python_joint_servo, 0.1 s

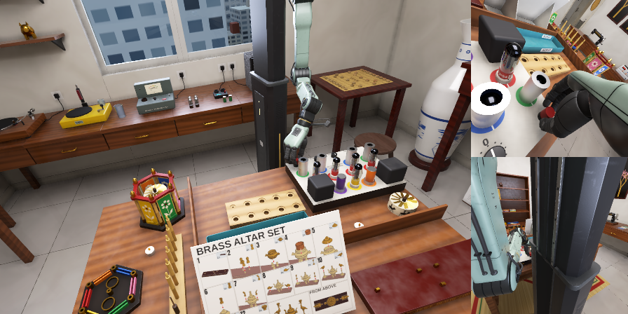R joints 113 -1 93 -28 -68 52, -175 -402 93, 0 1 -100, -94 -35 0, 25, tips 20 34 149, 31 78 150, 8 78 149, -13 49 73. Torso joints 793. Base. Camera -710 -1263 818, 22 80 -56, 94 -33 -10
arm.servo_j([1.974, -0.016, 1.618, -0.495, -1.179, 0.905])
arm.gripper.move(0.025)
arm.move_thumb(0.020, 0.034, 0.149)
arm.move_index(0.031, 0.078, 0.150)
arm.move_middle(0.008, 0.078, 0.149)
arm.move_ring(-0.013, 0.049, 0.073)
torso.move(0.793)
base.move(0.000, 0.000, 0.000)

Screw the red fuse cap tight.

arm.servo_j([2.036, -0.049, 1.656, -0.364, -1.061, 0.640])
arm.move_middle(0.008, 0.079, 0.149)
arm.move_ring(-0.013, 0.049, 0.078)
